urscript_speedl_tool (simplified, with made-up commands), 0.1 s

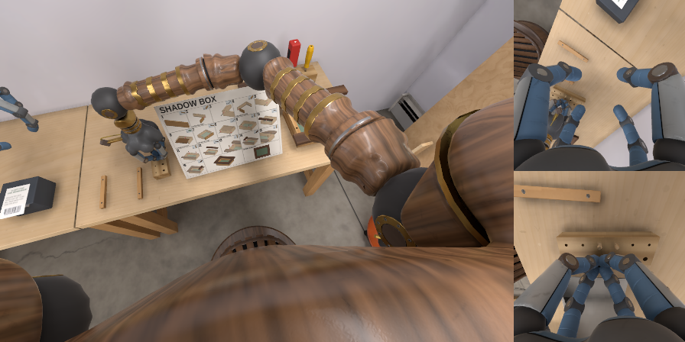R -393 682 387, 0 100 0, 44 0 90, 2, tips 0 -11 178, 11 0 179, 0 11 179, -11 0 179. L -682 440 334, 0 100 0, -99 0 -10, 85, tips 0 53 179, 53 0 179, 1 -52 178, -52 0 178. Base. Camera 743, 0 91 42, 100 0 0

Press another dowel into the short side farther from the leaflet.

right: speedl(in_tool([-0.003, -0.006, -0.082, 0.00, -0.01, -0.09]), a=5)
right: rq_move(255)
right: set_thumb([0.000, 0.000, 0.000])
right: set_index([0.000, 0.000, 0.000])
right: set_middle([0.000, 0.000, 0.000])
right: set_ring([0.000, 0.000, 0.000])
left: speedl(in_tool([0.000, 0.000, 0.000, 0.00, 0.00, 0.00]), a=5)
left: rq_move(144)
left: set_thumb([0.000, 0.000, 0.000])
left: set_index([0.000, 0.000, 0.000])
left: set_middle([0.000, 0.000, 0.000])
left: set_ring([0.000, 0.000, 0.000])
set_base([0.000, 0.000, 0.00])
